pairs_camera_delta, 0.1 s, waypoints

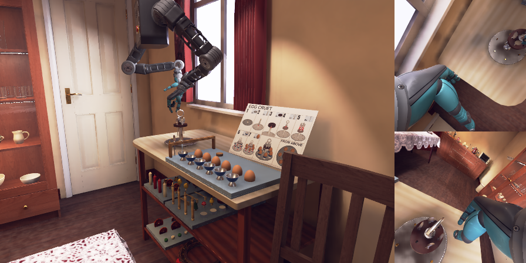R -147 -133 1719, 1 98 21, -93 9 -36, 8, tips 15 31 124, 15 63 125, 6 44 74, -10 40 66. L -188 -261 1945, -69 73 6, -71 -64 -29, 96, tips 15 12 123, 21 -106 124, 4 -106 125, -13 -107 122. Base. Camera 436, -1 -98 -21

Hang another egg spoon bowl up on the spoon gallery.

R: position x=-43 y=+7 z=-34 rotation rx=-0.2 ry=+0.5 rz=+0.2 grip=+1 thumb thumb_x=+0 thumb_y=+0 thumb_z=+0 index index_x=+0 index_y=+0 index_z=+0 middle middle_x=+0 middle_y=+0 middle_z=+0 ring ring_x=+0 ring_y=+0 ring_z=+0 | L: position x=-1 y=+0 z=+0 rotation rx=+0.0 ry=-0.1 rz=-0.1 thumb thumb_x=+0 thumb_y=+0 thumb_z=+0 index index_x=+0 index_y=+0 index_z=+0 middle middle_x=+0 middle_y=+0 middle_z=+0 ring ring_x=+0 ring_y=+0 ring_z=+0 | base forward=+0 left=+0 turn_left=+0.0
